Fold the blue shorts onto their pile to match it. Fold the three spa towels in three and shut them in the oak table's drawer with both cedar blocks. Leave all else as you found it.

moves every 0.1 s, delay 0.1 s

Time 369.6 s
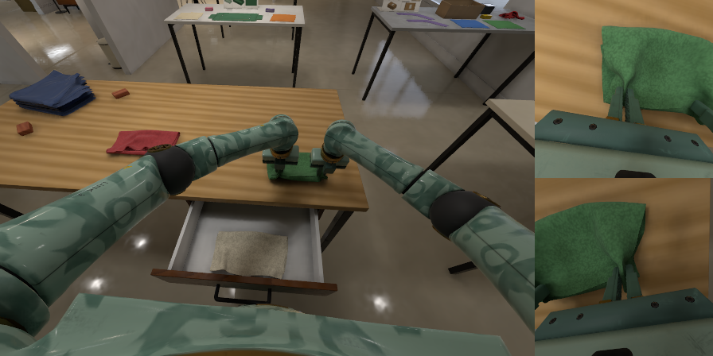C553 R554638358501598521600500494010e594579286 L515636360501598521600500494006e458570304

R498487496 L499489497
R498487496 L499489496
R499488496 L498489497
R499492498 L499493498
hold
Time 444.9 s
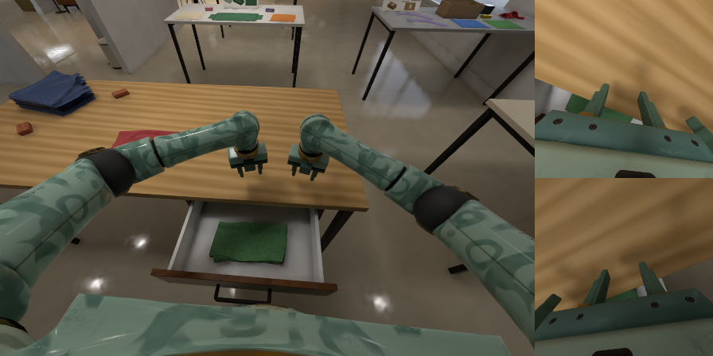C553 R537631352501599516597503477052e584578290 L491631354500599516599497514052e434571303

R508498526502484497500 L511497526503515502500
R505498516502490498500 L507498516502509501500
hold
L500499500501501500500
L500500499501500500500
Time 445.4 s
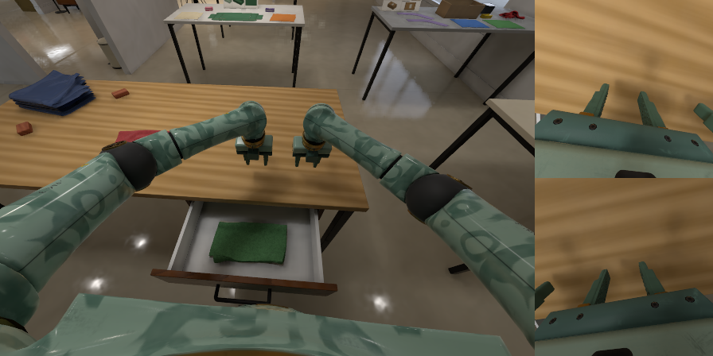C553 R539630361501598519600499496052e581575292 L495631363501598518600500496052e441570305

R500500500
hold
hold
B500503500
B501509500
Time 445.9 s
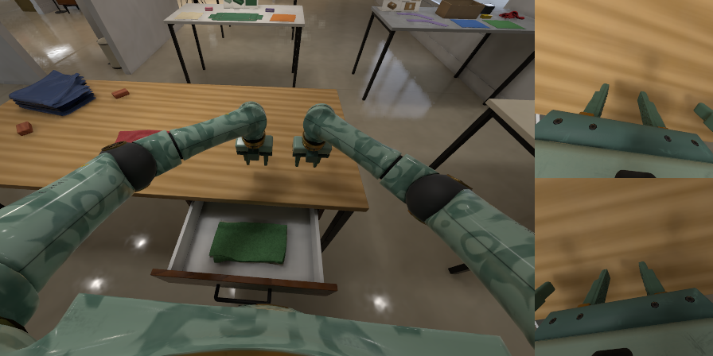C553 R539630361501598519600500495052e581575292 L495631363501598519600500495052e440570305

B502516500
B503523500
L498499500 B503529500
B503535500
B504541500
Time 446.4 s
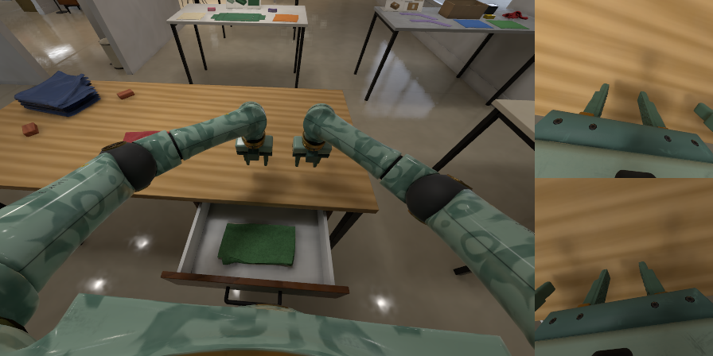C553 R539630361501598519600500495052e579575292 L494631363501598519600500496052e438570305

B505546500
B506552500
B506556501
B506560501
B507563500
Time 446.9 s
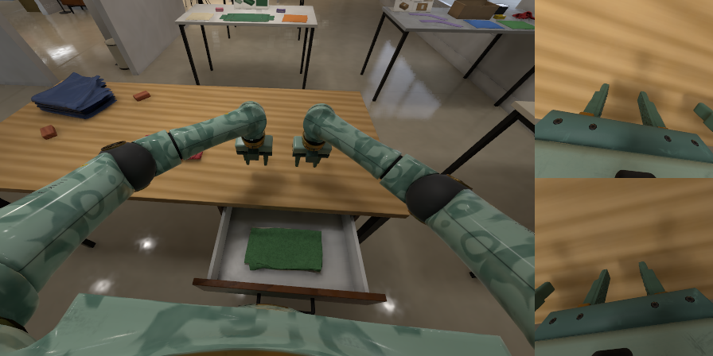C553 R539630361501598519600500495052e578575292 L494631363501598519600500496052e437570305

B507565500
B507567500
B508568500
B508569500
L500500500 B507568501
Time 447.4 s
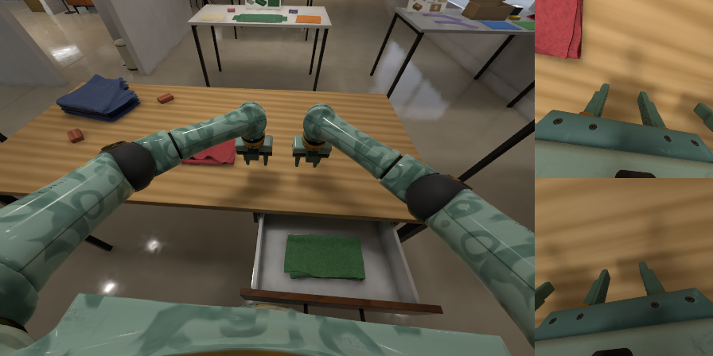C553 R539630361501598519600499495052e578575293 L495631363501598519600500496052e437570305

B507567501
B507567500
B507563500
B507560500
B506558500
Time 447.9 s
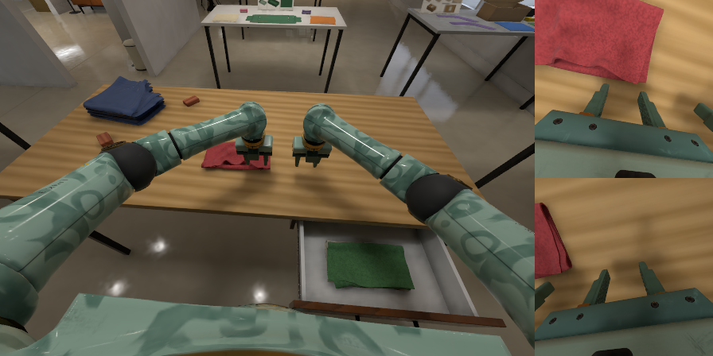C553 R539630361502598519600499495052e579575293 L495631363501598519600500496052e438570305

B505554500
B505548500
B505543500
B504537501
B503531501
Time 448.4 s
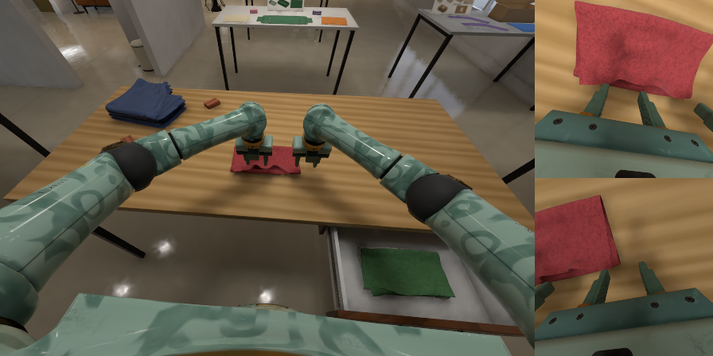C553 R539630361502598519600499495052e582575292 L495631363501598519600500496052e441570305

B503525500
B502519500
B501513500
hold
hold
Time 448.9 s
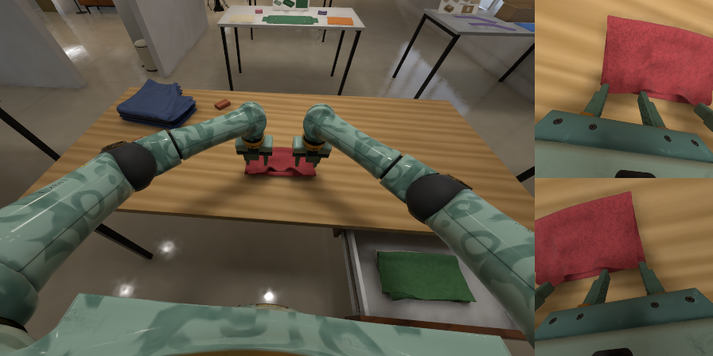C553 R539630361502598519600499495052e582575292 L495631363501598519600500496052e441570304

hold
hold
hold
R497507503501500500500 L501507501
R496516506502499500500 L504515503500499500500
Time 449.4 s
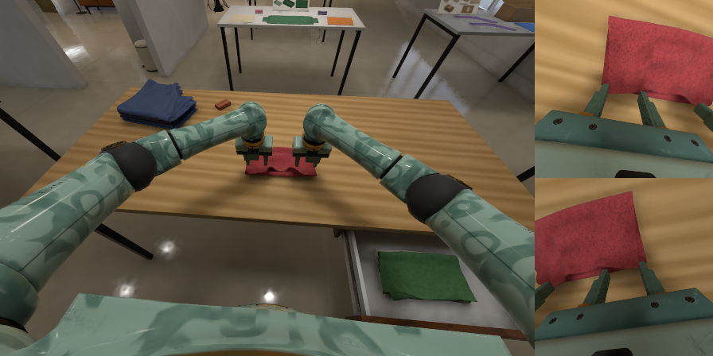C553 R539630361501598519600499495052e582575292 L495631363501598519600500496052e441570305

R495519507502499500500 L505518504
R495517506502499500500 L504517504501499500500
R497514504 L503514502
R498512502 L501511501
R500510502 L500509501
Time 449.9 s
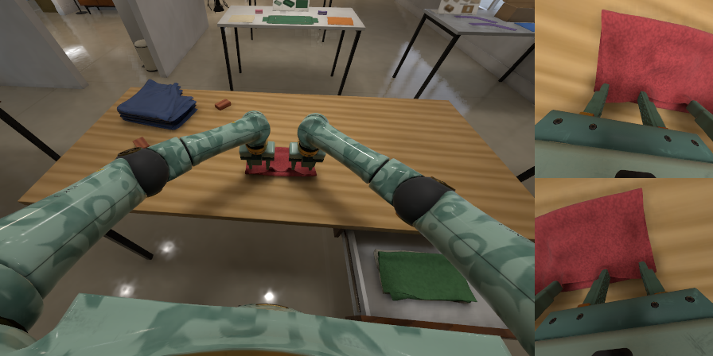C553 R537639364501598522600500497052e576577292 L496639365501598519600500497052e446573303

R501508501 L499508501
R502504500 L499505500
R504503499 L498503499
R505502500 L497502500
R505502500 L496501501
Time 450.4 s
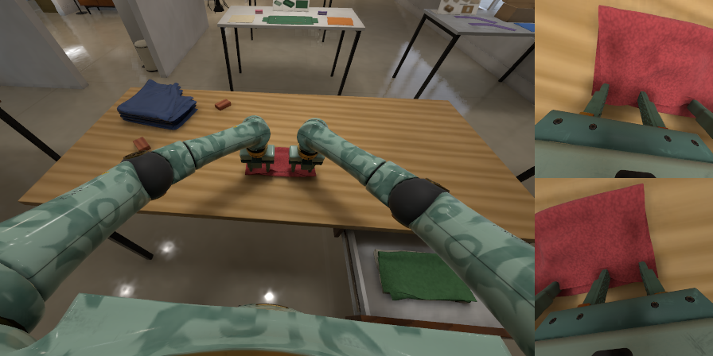C553 R538643365501597522600500497052e575578292 L496643365501598519600500497052e448574303

R505500500 L496500501
R505500499 L496500500
R506500499 L496500500
R506500500 L496500500
hold
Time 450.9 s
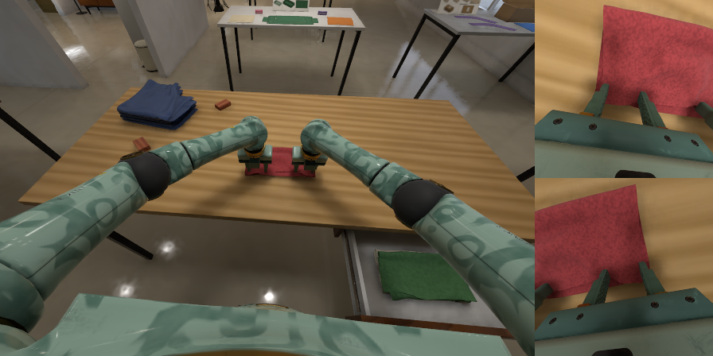C553 R540643365501598522600500497052e577578291 L494643366501598519600500497052e446574303

hold
hold
hold
R499497501501500501500
R497495503
R496498504
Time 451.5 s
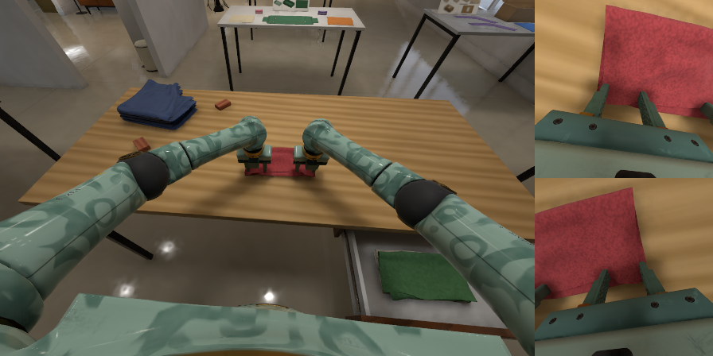C553 R541642365500597523600501497052e577578291 L494643366501598519600500497052e446574303

R495502504
R497502503
hold
hold
hold
L500501500
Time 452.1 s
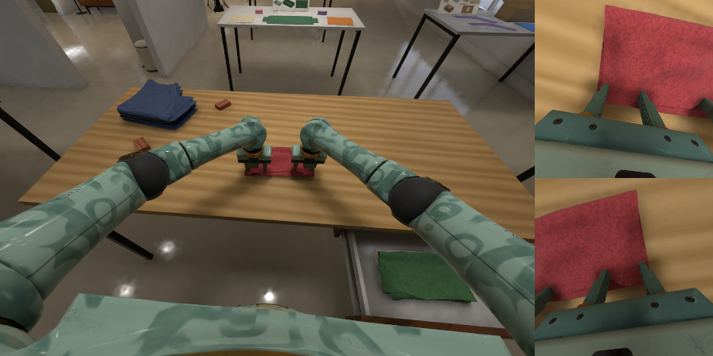C553 R539643367500597523600501497052e575577292 L494643366501598519600500497052e446574303

R500502500 L500502500
R500504500 L500503499
R499505500
R500505500 L500503500
L500504500
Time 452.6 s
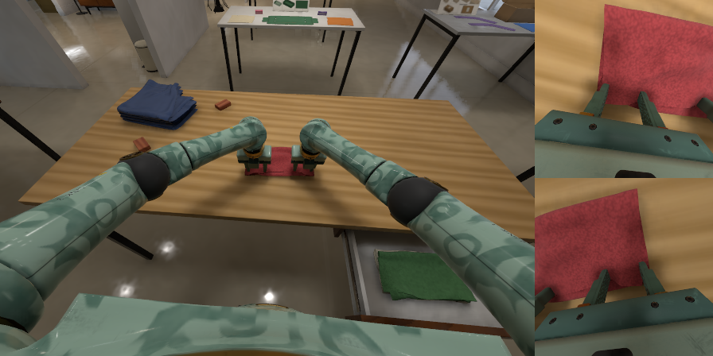C553 R539644367500597523600501497052e574578292 L494644366501598519600500497052e446574303

hold
hold
L500504500
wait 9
R499504500500500500495 L500505499500500500496
L501504499
R499504500500500500496 L502504500499500499493
R498504500
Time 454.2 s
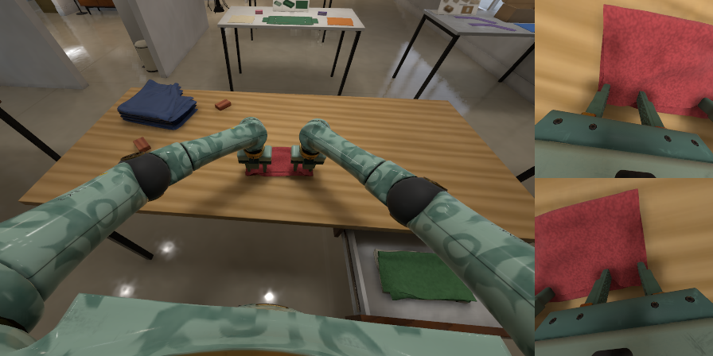C553 R539644367500597523600500497047e574578292 L494644366500598520600500497048e446575303

R498505500499500500495 L502504500500500500495
R498504500
R498504499500500500495 L502504500500500500494
hold
R498504500500500500494 L502504499500500500495
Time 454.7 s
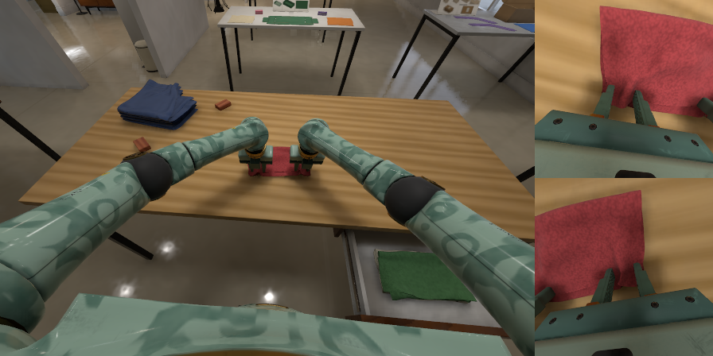C553 R538644367500597523600500497034e573578293 L495644366500598519600500497034e448574303

R497505500
R498504500499500500496 L502504500500500500495
R498504500 L503505500
R498504500500500500494 L502504500499500500494
L502504499
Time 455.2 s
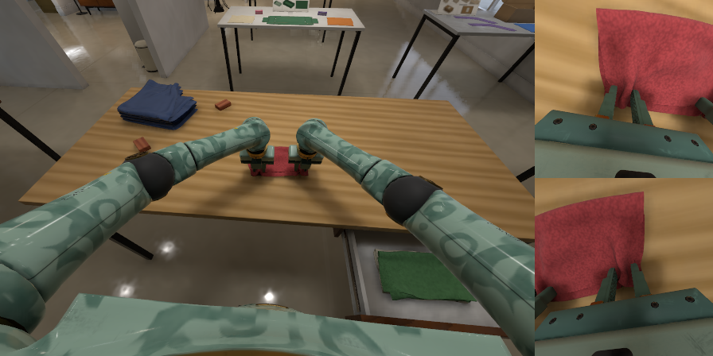C553 R537644367500597523600500497021e571577293 L496644366500598520600500497020e449574303

R499505499500500500490 L501504500500500500490
R499505499499501500490 L501504500500500500490
R501505499499501500493 L498504500500500500494
R501505500499500500493 L498505500500500500494
R502504500500500500495 L497505500500500500495
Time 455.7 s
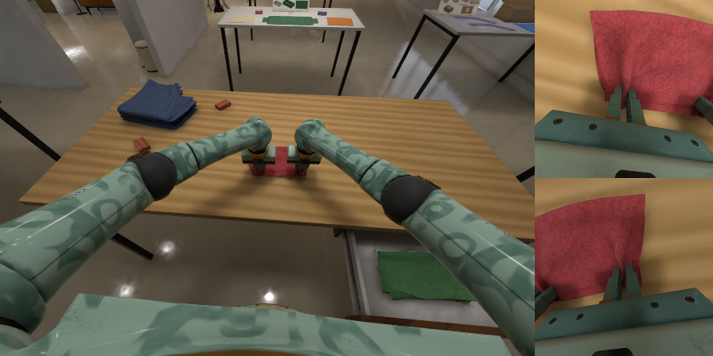C553 R536644367500597523600501497009e571577293 L497644366501598520600499497010e449574303

R502504499500500500495 L497505500499500501495
R503505499 L497505500499500501495
hold
hold
hold
